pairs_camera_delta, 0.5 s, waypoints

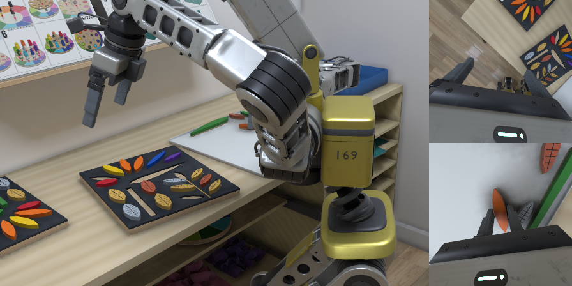R 134 -69 1815, -10 90 43, 31 -39 87, 29. L -198 -64 920, -33 82 47, 28 -39 88, 110. Base. Camera 668, -7 -92 -38

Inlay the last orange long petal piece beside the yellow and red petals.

R: position x=-2 y=-14 z=-6 grip=-14
